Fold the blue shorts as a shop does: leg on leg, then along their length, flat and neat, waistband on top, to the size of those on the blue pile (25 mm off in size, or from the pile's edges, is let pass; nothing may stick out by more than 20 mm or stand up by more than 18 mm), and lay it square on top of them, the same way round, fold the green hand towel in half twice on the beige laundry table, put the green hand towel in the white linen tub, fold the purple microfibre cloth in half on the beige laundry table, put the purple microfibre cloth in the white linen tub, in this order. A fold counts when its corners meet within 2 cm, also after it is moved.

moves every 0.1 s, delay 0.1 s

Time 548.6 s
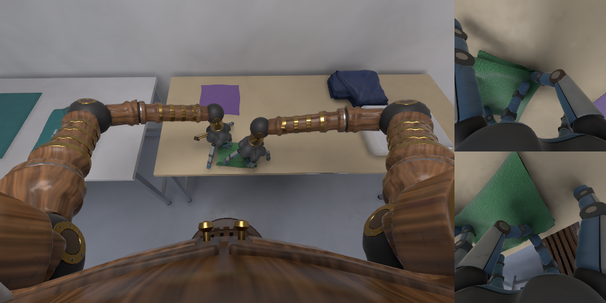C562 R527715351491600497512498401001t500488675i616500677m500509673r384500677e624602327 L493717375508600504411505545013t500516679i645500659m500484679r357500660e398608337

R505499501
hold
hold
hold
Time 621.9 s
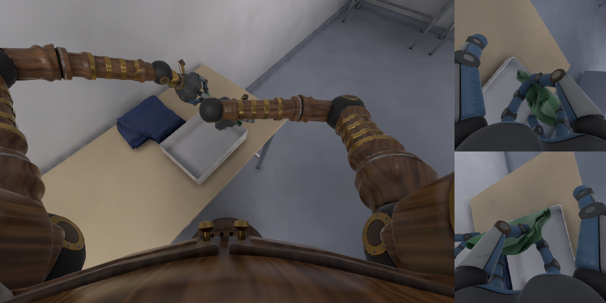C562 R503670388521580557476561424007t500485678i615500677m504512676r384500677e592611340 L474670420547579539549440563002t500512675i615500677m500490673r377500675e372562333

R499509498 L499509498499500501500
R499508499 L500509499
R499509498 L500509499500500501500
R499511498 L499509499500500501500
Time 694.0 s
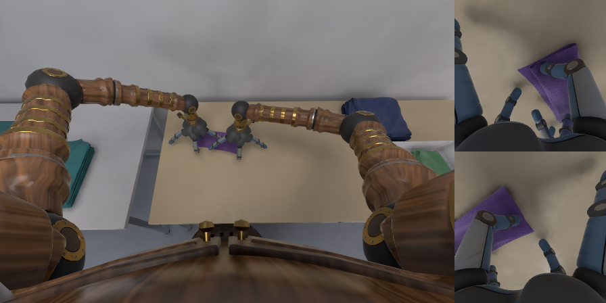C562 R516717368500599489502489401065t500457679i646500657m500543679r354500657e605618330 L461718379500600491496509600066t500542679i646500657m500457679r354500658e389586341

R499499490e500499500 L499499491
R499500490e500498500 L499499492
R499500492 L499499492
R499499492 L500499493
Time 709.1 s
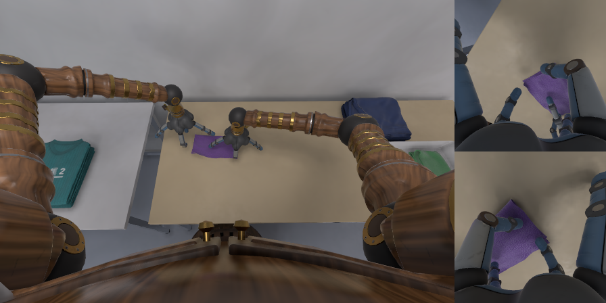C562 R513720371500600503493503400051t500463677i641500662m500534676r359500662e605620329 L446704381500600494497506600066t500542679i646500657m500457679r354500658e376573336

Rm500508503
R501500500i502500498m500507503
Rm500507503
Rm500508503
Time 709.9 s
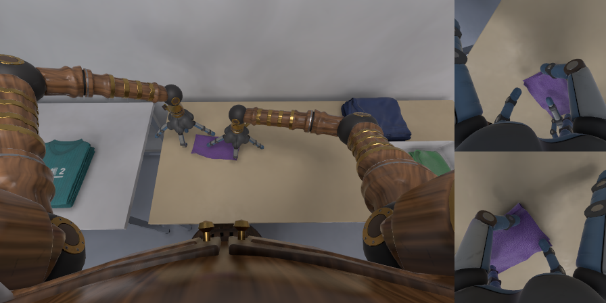C562 R513719372500600499494499400066t500458679i644500660m500544679r354500657e604619330 L446704381500600494497506600066t500542679i646500657m500457679r354500658e376573336

R500499497497500501500t500497500m500507501
R500498497498501501500t500496500m500506500
R500498497498501500500t500496500m500500499
R500499497t500495500m500498498
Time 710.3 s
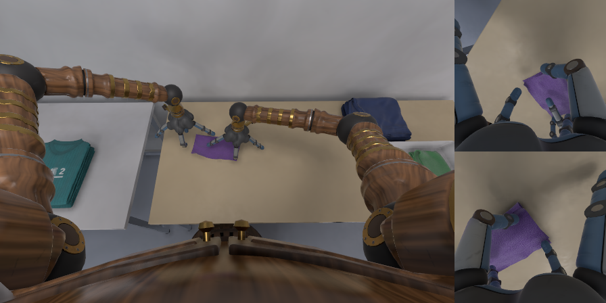C562 R513718371499600495493495400078t500454679i644500660m500552681r354500657e604619330 L446704381500600494497506600066t500542679i646500657m500457679r354500658e376573336

R500499497m500498498
R500499496500501500500t500497500m500501499
Rt500497500
R500500497t500497500m500503500
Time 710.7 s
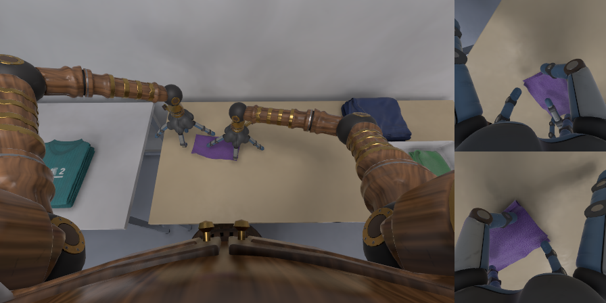C562 R513718370499600494492494400081t500449679i644500660m500550679r354500657e604619330 L446704381500600494497506600066t500542679i646500657m500457679r354500658e376573336

R500500496501500500500
R500501497503500500500
R500502498505500500500m500501500
R500502497505500500500
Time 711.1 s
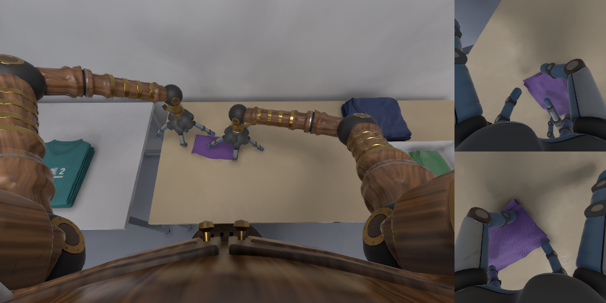C562 R512719369499600497492497400086t500447679i644500660m500553679r354500657e604620329 L446704381500600494497506600066t500542679i646500657m500457679r354500658e376573336

R501502498505500500500
R501502498505500500500
R501503498504500499500
R500503499
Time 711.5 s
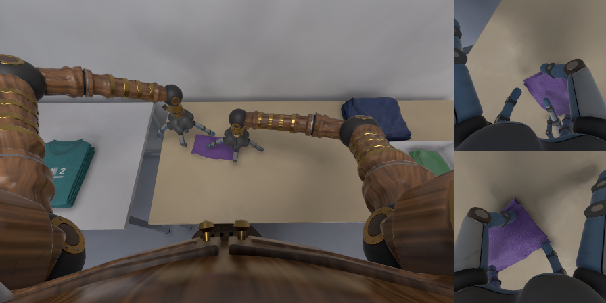C562 R512719369499600504492504400086t500447679i644500660m500553678r354500657e606620328 L446704381500600494497506600066t500542679i646500657m500457679r354500658e376573336

hold
R501503500m500502502
hold
Rt500502500i502500498m500500502
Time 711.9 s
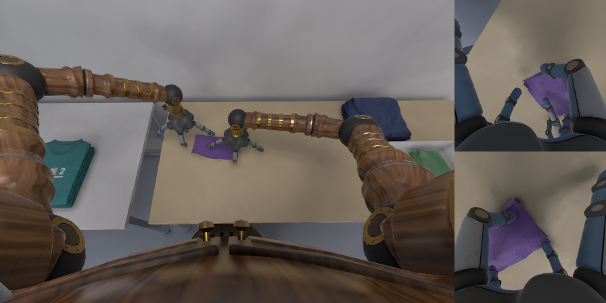C562 R512719369500600504492504400086t500447679i644500660m500553678r354500657e605620329 L447704381500600494497506600066t500542679i646500657m500457679r354500658e376573336

R502503501502500500500t500503499m500497500r501500501
Rt500509498i499500501m500489498r504500503
R502503502502499500500t500514496i496500504m500481495r508500506
R501502502t500499501i504500497m500502502r499500499
R501501502501499500500t500495502m500506503
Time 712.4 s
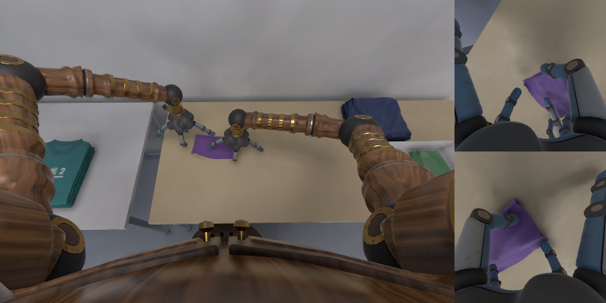C562 R513720370500600505493505400066t500456676i641500662m500542675r359500661e605620328 L446704381500600494497506600066t500542679i646500657m500457679r354500658e376573336

R501500501501499500500t500501501i503500498m500500502r498500498
R501501501501499500500t500511497i494500505m500490498r506500505
R502501501501499500500t500514495m500485495r508500506
R502501501501499500500t500511497i491500507m500487496r508500506
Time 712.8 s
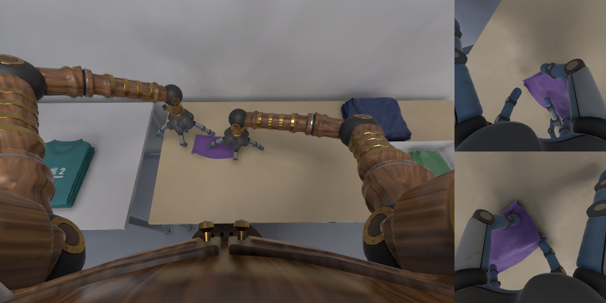C562 R513720371500600505494505400060t500458677i643500660m500538676r358500660e605620329 L446704381500600494497506600066t500542679i646500657m500457679r354500658e376573336

Rt500492504i505500496m500512505r493500494
Rr491500493
hold
Rt500496501i505500496m500513504
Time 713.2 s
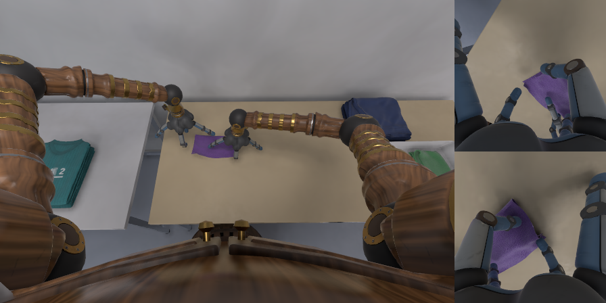C562 R513720371500600506495506400057t500459678i639500664m500535675r357500660e606620328 L446704381500600494497506600066t500542679i646500657m500457679r354500658e376573336

R500501499i505500495m500512504
Ri504500496m500513504
R501500499i504500496m500512504
Ri503500497m500512505
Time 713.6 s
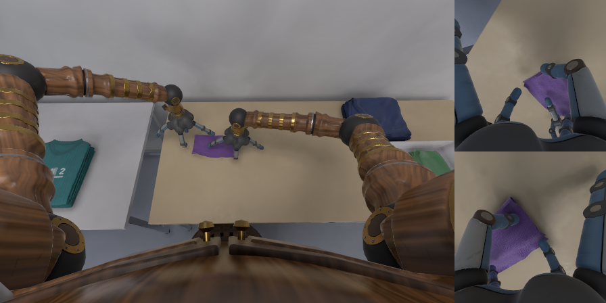C562 R513719371500600505495505400066t500455679i642500661m500541677r354500658e606620329 L446704381500600494497506600066t500542679i646500657m500457679r354500658e376573336

Rm500511504
hold
Ri503500497
R500503498500500500500i503500497
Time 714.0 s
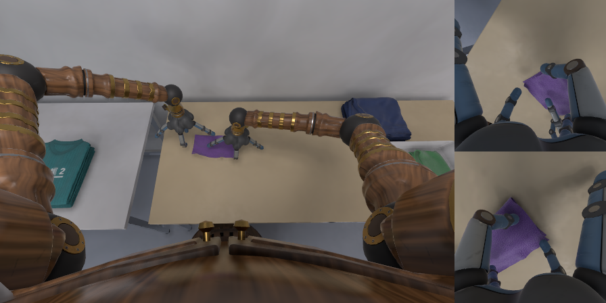C562 R513719372500600505495505400070t500455679i641500662m500545679r354500658e606619329 L447704381500600494497506600066t500542679i646500657m500457679r354500658e376573336

R500504499499500500500i503500497
R500505499498500499500i506500494
R501506499498500499500
R501506499t500501499m499503501
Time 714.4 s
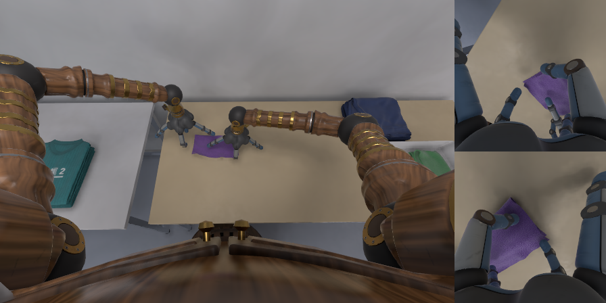C562 R513719372500600502495502400070t500455679i639500663m500545679r354500658e605619330 L446704381500600494497506600066t500542679i646500657m500457679r354500658e376573336

R501506499t500507498i505500496m500492498r503500502
R501505500501499500500t500512496i501500499m500484495r507500506
R501505501500499500500t500514495i496500503m500480493r508500506
R501503501t500510497i492500506m500485495r508500506
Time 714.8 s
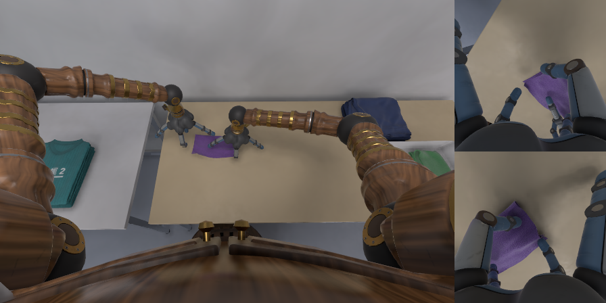C562 R513720372500600501496501400050t500464675i641500662m500534675r359500661e604619330 L446704381500600494497506600066t500542679i646500657m500457679r354500658e376573337

R500501501t500506499i492500506m500491497r508500506
R500500501500499500500t500504500i492500506m500494499r508500505
Rt500502501i492500505m500497501r508500505
Rt500499503i493500504m500502503r508500505
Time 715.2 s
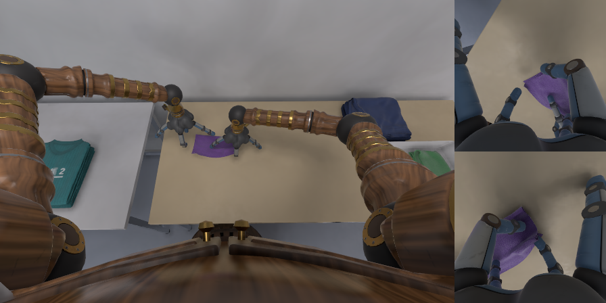C562 R513721373500600501497501400028t500474673i631500669m500522671r369500669e603619330 L446704381500600494496506600066t500542679i646500657m500457679r354500658e376573336

Rt500497503i495500503m500505504r508500505
Rt500496503i495500503m500506503r509500505
R501501499t500496503i497500501m500505503r505500503
Rt500495504i501500499m500505503r498500499
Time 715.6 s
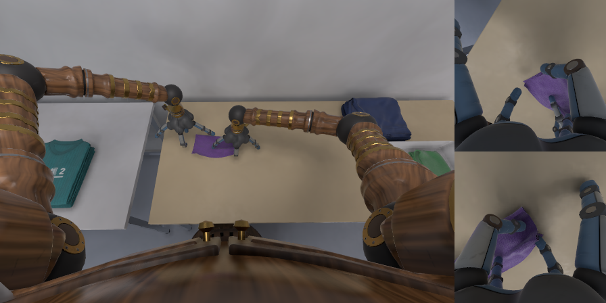C562 R513720373500600501497501400032t500474675i624500674m500526675r379500675e603619330 L446704381500600494497506600066t500542679i646500657m500457679r354500658e376573336

Ri505500496m500505503r492500496
Ri509500495r489500494
Ri509500494r490500493
Rt500497502i509500494m500501501r491500494
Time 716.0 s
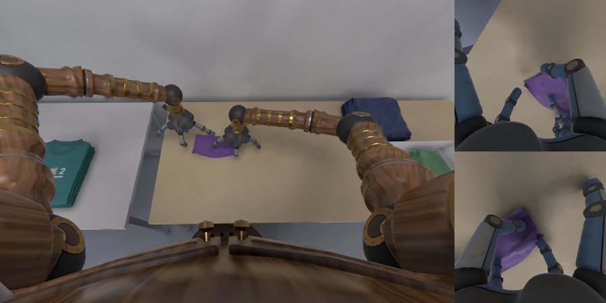C562 R513720373500600501497501400034t500474676i630500670m500527676r370500670e604619330 L447704381500600494497506600066t500542679i646500657m500457679r354500658e376573336

R500502499502500500500t500502500i503500498m500494498r496500497
R500502499503501500500t500507497i496500503m500487494r504500502
Rt500508496i492500505m500486493r507500505
Ri494500504m500491496r506500504
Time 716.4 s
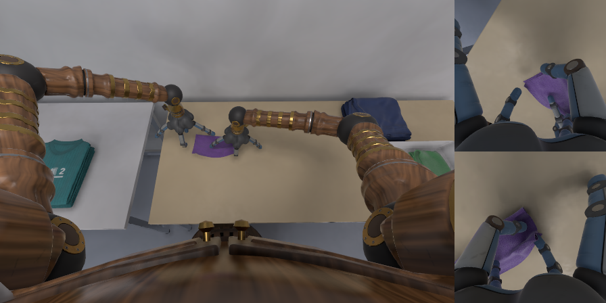C562 R513720373501600504496504400020t500478674i632500668m500519672r368500668e604619330 L447704381500600494497506600066t500542679i646500657m500457679r354500658e376573336

Rt500498501i503500498m500501501r497500498
Rt500489505i513500491m500515507r488500491
Rt500485506i516500488m500520508r485500488
Rt500486505r488500490
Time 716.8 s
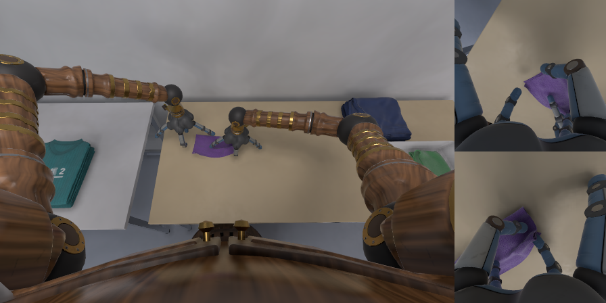C562 R513720373500600504496504400025t500476675i637500665m500522674r363500665e604620330 L446704381500600494496506600066t500542679i646500657m500457679r354500658e376573336

Rt500486504i506500495m500515505
R501502499499500500500t500489503m500512504r497500498
R501502499t500487502m500516504
Rt500489502m500516504
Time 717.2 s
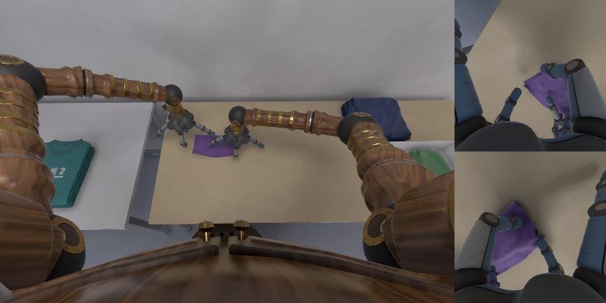C562 R513720373500600503496503400049t500463678i646500657m500532677r353500657e604619330 L446704381500600494497506600066t500542679i646500657m500457679r354500658e376573336

Rt500489501m500518503
Rt500491501m499518503
Rm499518503
Rt500494500m500518503
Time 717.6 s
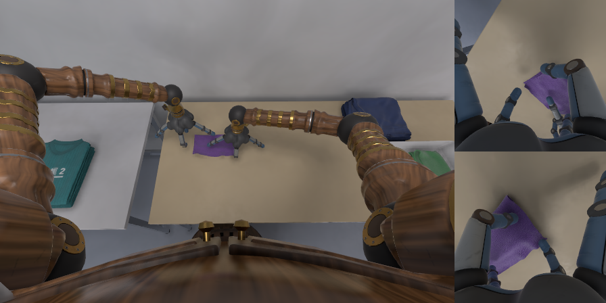C562 R513719373500600503496503400071t500452679i646500658m500543677r354500657e604619330 L447704381500600494497506600066t500542679i646500657m500457679r354500658e376573336

Rm500517503
Rt500501499m500506502
R500502498t500511498i497500502m500492499r503500503
R500501498t500517496i493500506m500482496r507500506
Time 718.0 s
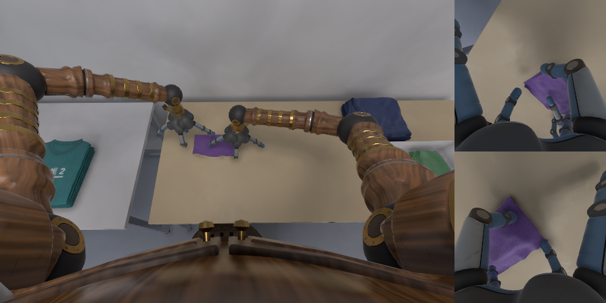C562 R513719373500600502496502400078t500450679i646500658m500547677r354500658e604619330 L447704381500600494497506600066t500542679i646500657m500457679r354500658e376573336

R501499499t500516495i492500506m500480494r508500506
R501495499t500510497i492500506m500486496r508500506
R500492499t500490504i506500495m500513505r494500495
R500490499
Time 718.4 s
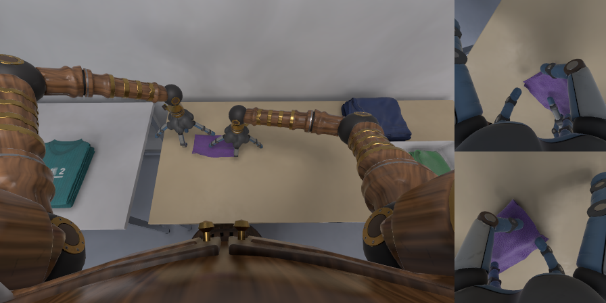C562 R513718373500600503496503400041t500467674i637500665m500528673r363500665e604619330 L446704381500600494497506600066t500542679i646500657m500457679r354500658e376573336

R501490499r493500494
R501492499m500506501
R500495499t500499500
R500498499
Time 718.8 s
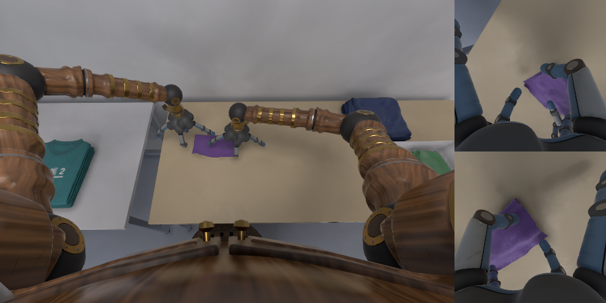C562 R513715373500600503496503400071t500455679i646500658m500545679r354500658e605617330 L446704381500600494497506600066t500542679i646500657m500457679r354500658e376573336

hold
hold
R499500499500496500500 L503501499
R498500498500493500500 L506503499501501500500t500496499i498500502m500505499r501500501
R497500498500491500500 L508505499501502500500t500498500i501500500m500501500r500500499
